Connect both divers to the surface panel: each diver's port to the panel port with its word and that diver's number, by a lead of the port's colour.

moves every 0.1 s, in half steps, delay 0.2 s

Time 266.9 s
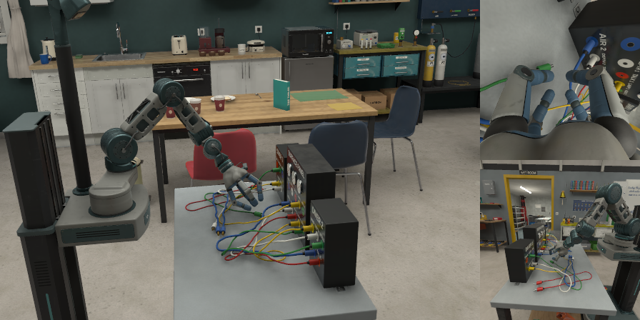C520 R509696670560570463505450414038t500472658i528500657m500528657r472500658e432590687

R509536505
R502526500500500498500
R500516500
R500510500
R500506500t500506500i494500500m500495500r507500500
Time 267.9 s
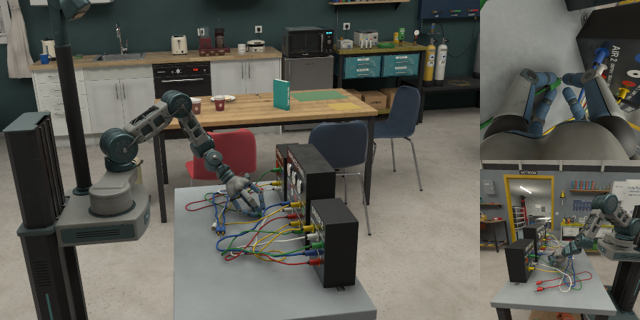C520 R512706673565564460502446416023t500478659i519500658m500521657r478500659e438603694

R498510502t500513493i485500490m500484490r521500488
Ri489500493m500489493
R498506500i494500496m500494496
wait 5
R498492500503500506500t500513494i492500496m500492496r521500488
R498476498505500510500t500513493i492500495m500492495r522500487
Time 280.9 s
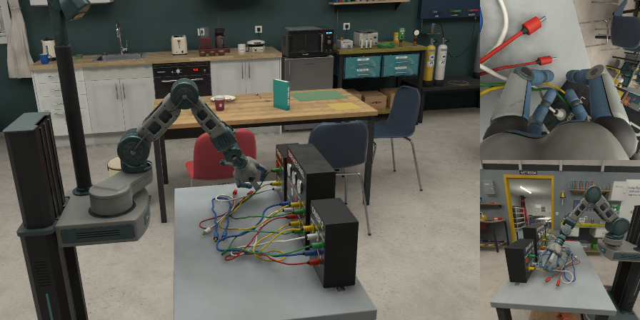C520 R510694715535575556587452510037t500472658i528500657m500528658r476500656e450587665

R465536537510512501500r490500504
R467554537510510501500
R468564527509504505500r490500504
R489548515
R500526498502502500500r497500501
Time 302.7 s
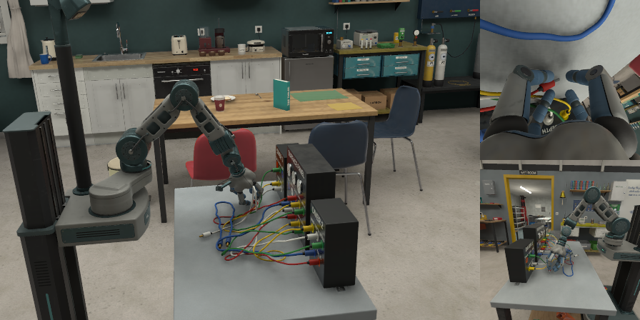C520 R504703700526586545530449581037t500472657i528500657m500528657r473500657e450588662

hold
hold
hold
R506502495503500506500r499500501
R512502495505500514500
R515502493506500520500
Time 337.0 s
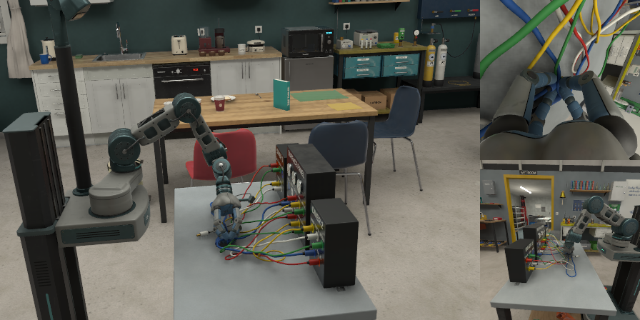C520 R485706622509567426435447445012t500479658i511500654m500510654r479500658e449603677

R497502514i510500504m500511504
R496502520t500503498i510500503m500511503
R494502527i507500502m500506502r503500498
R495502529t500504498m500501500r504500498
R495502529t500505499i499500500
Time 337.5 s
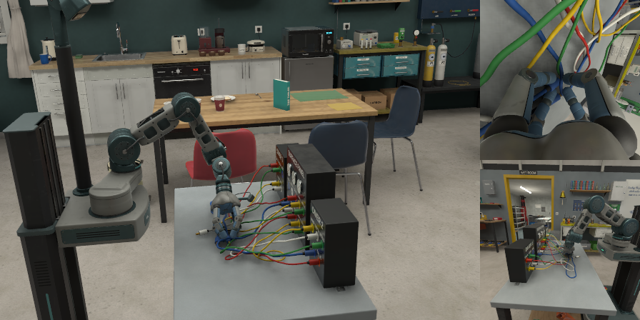C520 R484705625508567426435447445025t500477658i521500658m500521658r477500658e448603679

R494502525t500506497i491500496m500492496r509500496
R498502518t500511495i483500492m500484492r517500492
R499502512t500516492i478500488m500479489r524500488
R501502506i483500491
Ri489500494r523500488
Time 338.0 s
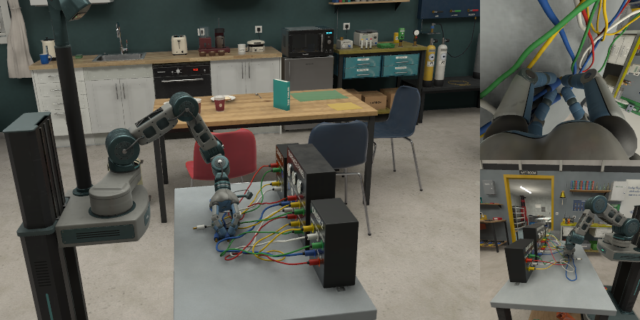C520 R483706631508567426436447445015t500478658i513500654m500513654r479500658e446603683

Rt500515493i491500495m500491495r521500489
Rt500514493i493500496m500493496r520500490
R500500500t500515493i491500495m500491495r522500489
R502486500502500500500t500519490i485500491m500485491r527500484
R504470500504498500500t500520490i484500490m500484490r528500483
R506452503506494501500
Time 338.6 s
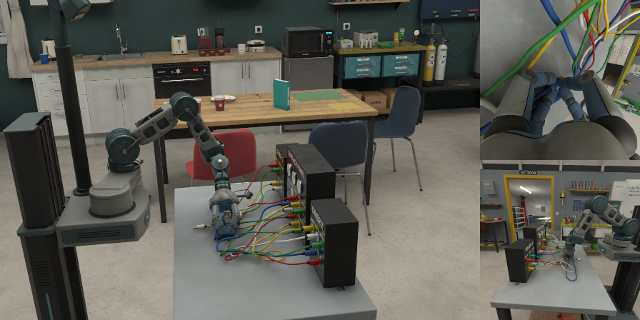C520 R483706631508567426436447445012t500478658i510500652m500510652r480500657e446603683

R507436507508488503500
R512426519508474505500r528500483
R515424531509458507500
R518430545509444509500
R521440552507434509500
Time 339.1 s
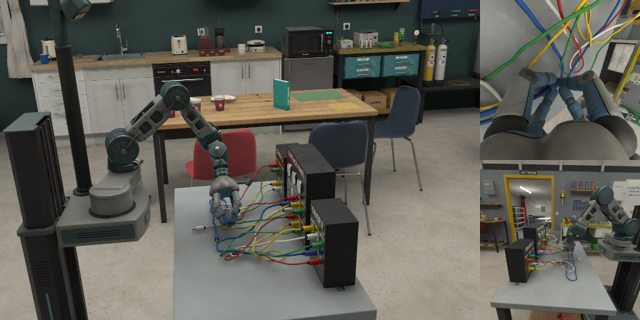C520 R485692633515572432443450435011t500479657i509500652m500509652r480500657e437590679

R523450556505430508500
R523460560503428508500
R526468564503428506500
R528472566502428504500
R532478569502430500500
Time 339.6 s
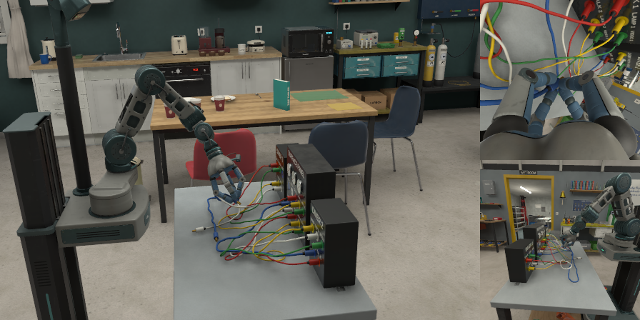C520 R491677648544577454494451413011t500478657i509500652m500509652r480500657e417575673

R537482573500430498500
R541488583500434496500e497498490
R548494590501442492500
R557502595505456488500
R567508594507472485500
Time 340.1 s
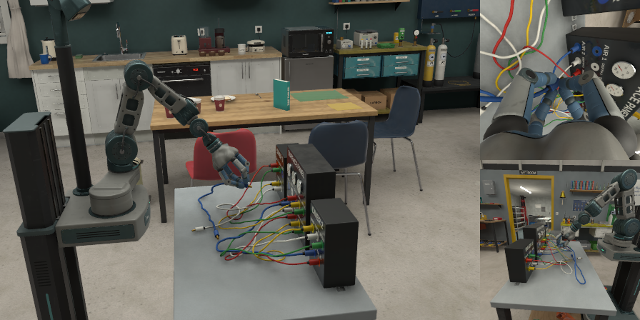C520 R501672668563577488547451427011t500478657i509500652m500509652r480500657e410570668

R568516586509486485500
R561518573509494485500
R551518552507498487500
R541516532505498490500
R532510517503500494500
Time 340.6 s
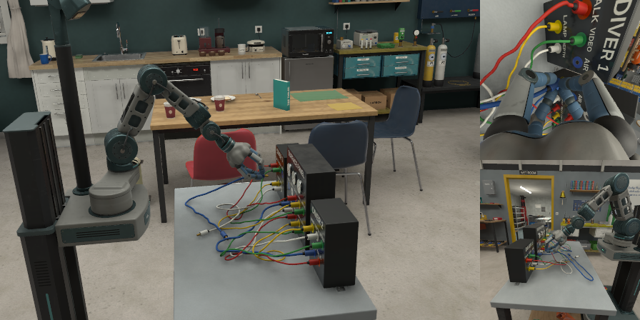C520 R517674692572568508557447437011t500478657i509500652m500509652r480500657e422576674

R523504506
R514500503
R508500501
R506500499
hold
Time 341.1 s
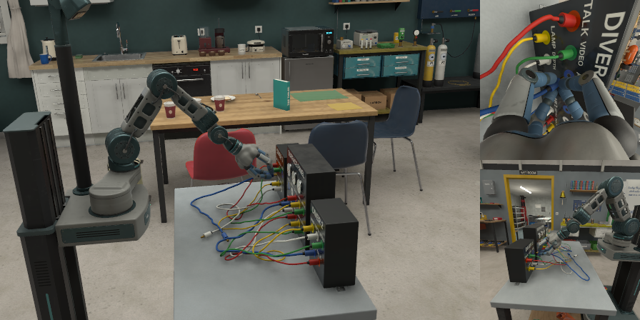C520 R525676697576565510554446436011t500478657i509500652m500509652r480500657e429580677

hold
hold
R512502499502504498500t500527484i474500481m500475481r539500473
R522502500501508494500t500530481i471500476m500471477r542500468
R522502500i470500476m500471476r543500467
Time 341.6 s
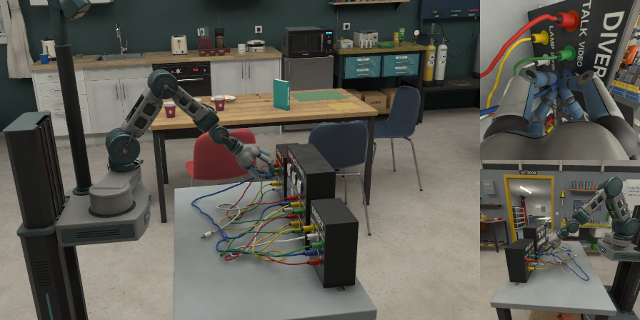C520 R526676697576564510554446436011t500479657i509500652m500509652r480500657e429581677

R514500503500502498500t500530481
R510498501500502502500
R510498501
R512498501498500504500
R512498501499500506500
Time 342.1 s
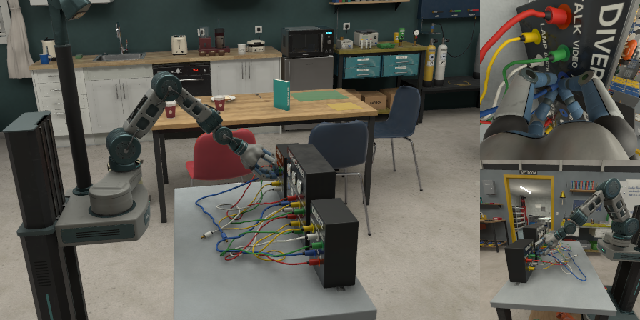C520 R530676697577563507550445433010t500479657i509500652m500508652r481500657e432583678

hold
hold
hold
hold
R510500499500496502500t500531480i469500474m500470474r544500465
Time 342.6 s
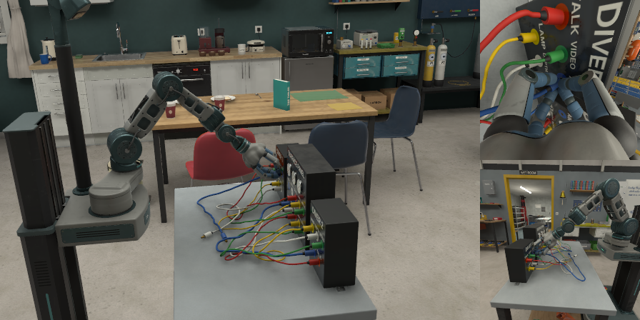C520 R532676698575565506552446434010t500479657i509500652m500508652r481500657e433583678

R516500499t500532479i468500473m500469473r545500464
R514500501502500496500
R510502501501506490500t500525486i475500481m500475481r536500475
R506502501499504494500t500509496i491500494m500491494r514500493
R504500500500500502500t500499500i501500500m500501500r499500500
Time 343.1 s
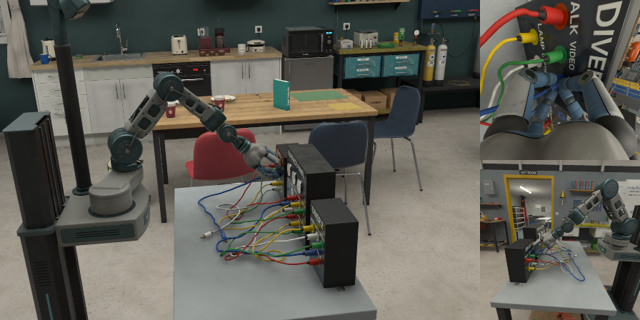C520 R533676698576565507552446434010t500479657i509500652m500508652r481500657e434583678

R504500500500498504500t500497500i503500500m500503500r497500500
R502500500t500496500i504500500m500504500r496500500
R500498500
R498494498
R494484499
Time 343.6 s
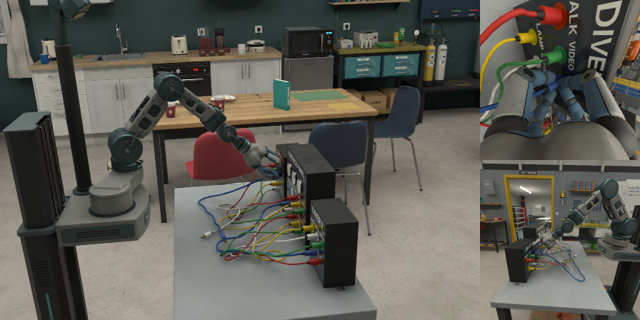C520 R533676698576565507552446434019t500475657i513500653m500512652r476500658e434583678

R490476499t500505500i505500505m500505505r505500500
R476480496500496500500
R461490493500494498500i503500504r505500500
R455506494502494498500t500505500i498500502m500499502r505500500
R457520496t500505500i496500500m500496500r505500500
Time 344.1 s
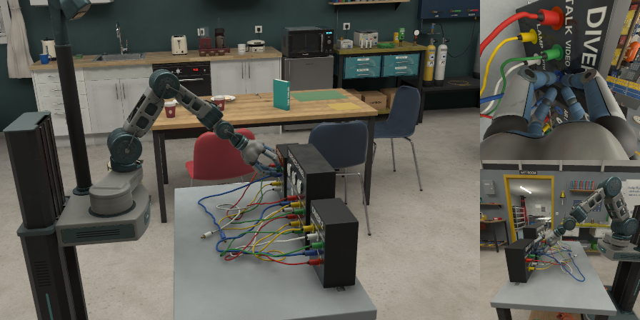C520 R530672697576565507553446434020t500477657i517500656m500517656r478500657e431580677

R472532497500498500500t500505500i495500500r505500500
R488538497t500505500i494500500m500495500r505500500
R500534498t500505500i495500500m500496500r505500500e513520507
R504524502t500505500i495500500m500496500r505500500
R504514502t500506500i494500500m500495500r504500500
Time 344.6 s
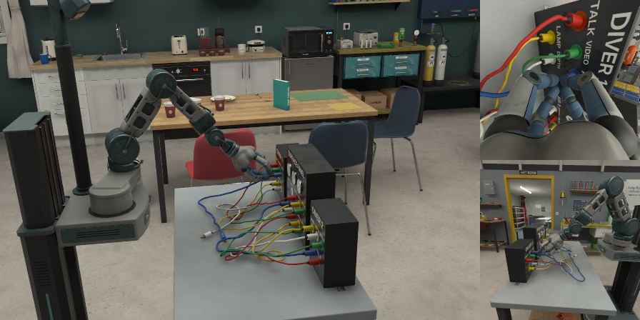C520 R522678696576564510554446436010t500485657i513500658m500513657r486500657e428580677

R508510501t500502499i494500499m500495500r499500500
R510510503i493500499m500494500
R512508503i492500498m500492499r500500499
R518506502i492500498m500491498
R522504502i495500498m500494498
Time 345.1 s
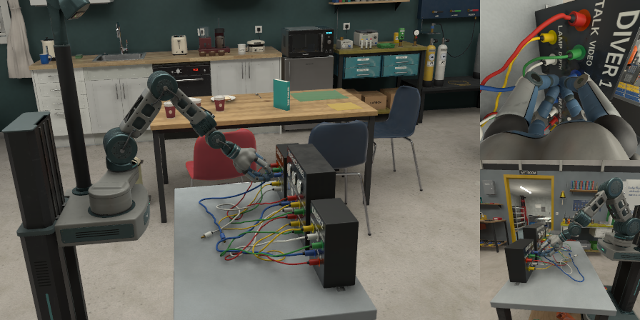C520 R523679696576564510554446436007t500485658i510500659m500511659r486500658e429582677

R530504501500496500500t500515492i477500485m500477485r520500489
R536502499500492500500t500526483i461500468m500460468r536500473
R542502494500486500500t500534475i451500453m500451452r546500459
R546498494502486498500m500451453r545500460
R546496498502498496500
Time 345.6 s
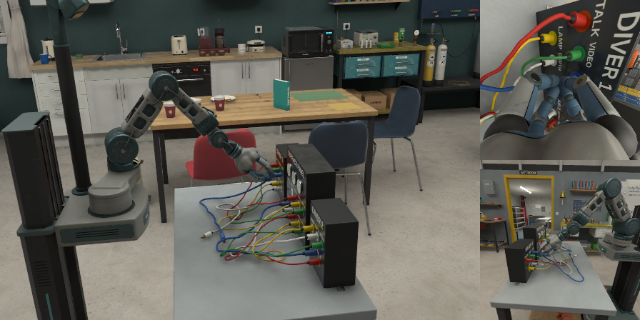C520 R524679697574566513558447438005t500486657i509500659m500510659r487500657e431582676

R544494500499512494500m500453455
R545494504499526494500
R545496504501532494500
R544498502501520492500
R546500496501502492500
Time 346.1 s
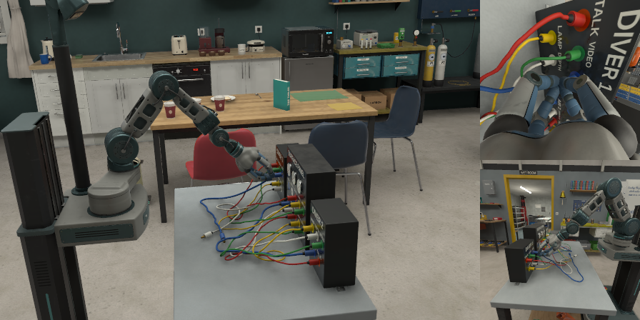C520 R524679697574567508555448435003t500486657i508500659m500509659r487500657e431582677

R541500492501490494500
R540498493501488494500
hold
R538498497
hold
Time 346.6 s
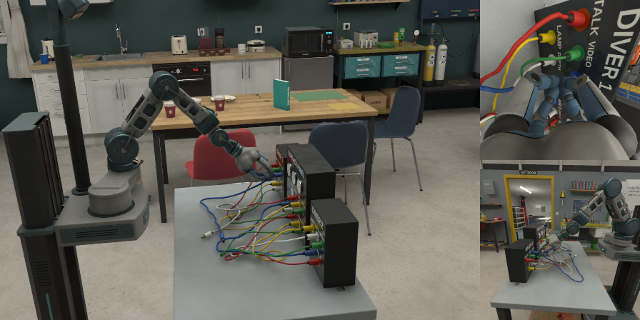C520 R524679697574566510556447436003t500486657i509500659m500509659r487500657e431582677

hold
R538498499
R534498499
R524496500
R516494499t500532477
R512498499500500496500
hold
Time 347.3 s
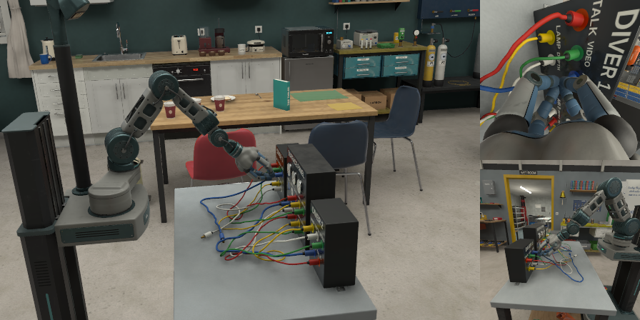C520 R524678697575565510555447436003t500487657i509500659m500509659r487500657e431582677

R524498498
R534494499
R538490499
R540490496502496496500
R541494490502480496500
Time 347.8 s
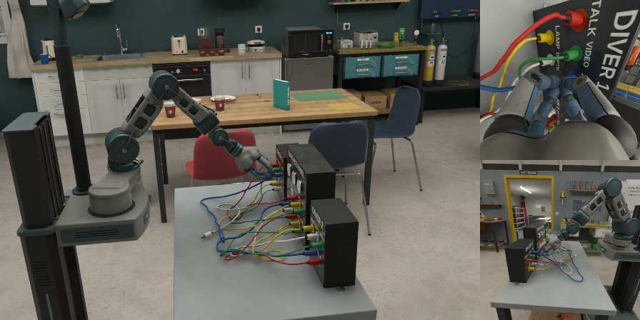C520 R525678697575566510556447436003t500487657i509500659m500508659r487500657e431582677

R539498489501470494500
R531502491501480494500
R528504496501500494500
R532506501502520496500
R539504505500536496500
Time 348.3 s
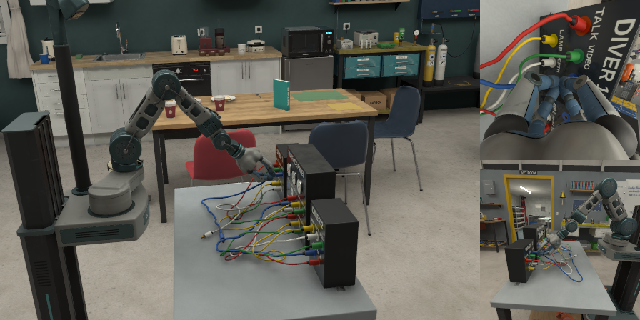C520 R525679696572566522565447445003t500487657i509500659m500508659r487500657e434580671

R537498507500544496500
R537494507499542494500
R532492503499526494500
R530492497501504494500
R536494493502482496500
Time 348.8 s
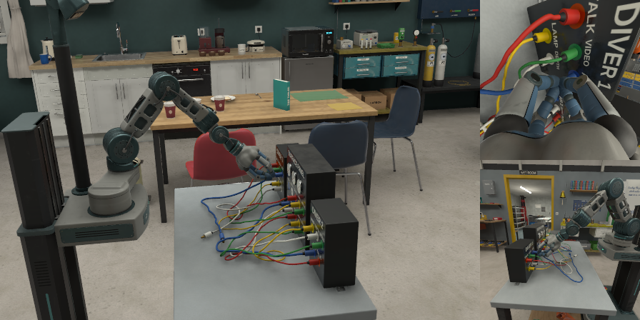C520 R525679697575566499546447429003t500487657i508500659m500509659r487500657e431584681

R539496489501472494500
R536498493501480494500
hold
R534498497
hold
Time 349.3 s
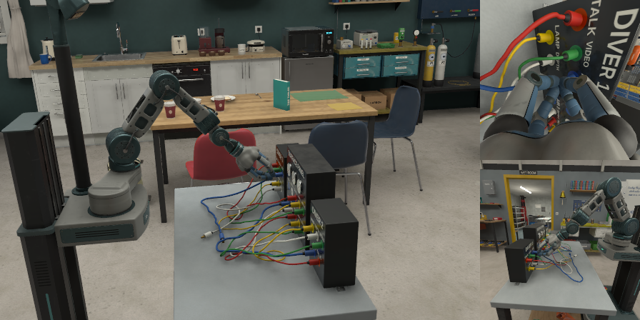C520 R525678697574566510556447436003t500487657i509500659m500508659r487500657e432582677

hold
R518500498t500531478i454500456m500455457r543500463
R504500498t500518487i470500474m500470475r529500478
R500500498t500498497i500500493m500500493r502500495
R498500498t500486501i518500499m500518499r486500501
R491492495t500484502i521500500m500521500r483500502
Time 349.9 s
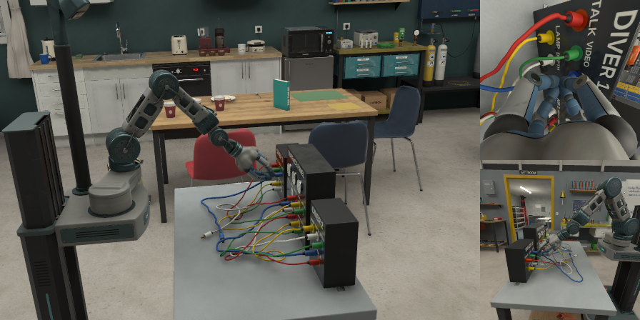C520 R524678697575565510555446436003t500487657i509500659m500509658r487500657e431581677

R481484494500500502500t500484503m500518502r483500503
R469474493497500514500t500493501i508500501m500508501r491500501
R457468486495502529500t500499500r499500500
R441466467494510543500t500502500
R429470446497520551500
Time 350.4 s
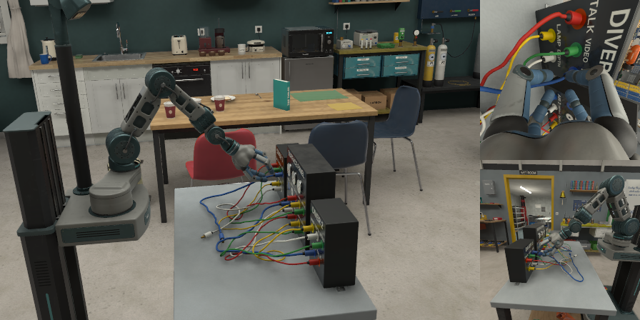C520 R521676695575566510555447436038t500470658i528500657m500528657r471500658e426578675

R426478432500536546500t500502500
R431490424503550538500
R437500423505560530500
R445506421504566524500
R449512422502570518500e496504498
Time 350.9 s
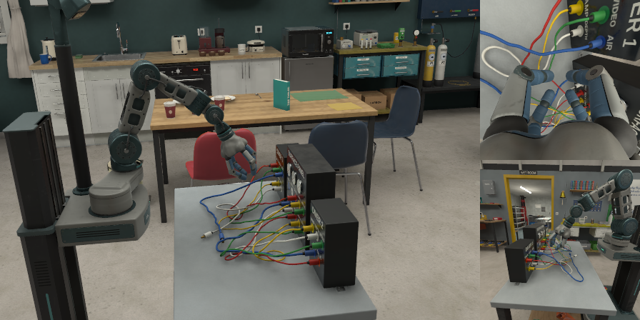C520 R501670681544590496555469422037t500472658i528500658m500528657r472500657e415570669

R449516424499572512500
R451520428497574506500
R455524426494574503500
R459528425490572499500
R457532427486568495500
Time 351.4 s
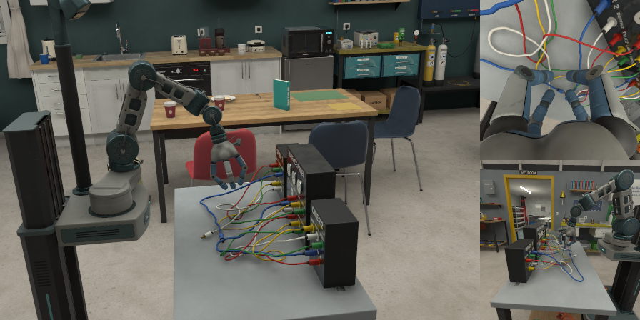C520 R487673661522595477502476403037t500472658i528500658m500528657r472500657e414571668

R457540427483566489500
R461544427479564488500
R464552433475552490500
R471558444475538492500
R481556464477520494500
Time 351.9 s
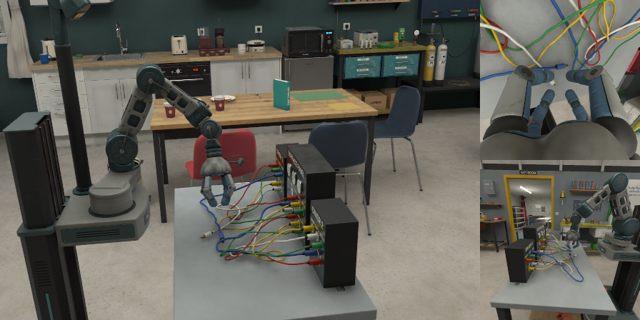C520 R475682641507590456443467424037t500472658i528500658m500528657r472500657e422574669

R488546479482508498500
R495530492490500501500
R500514498496498500500
hold
R500500500500500500500
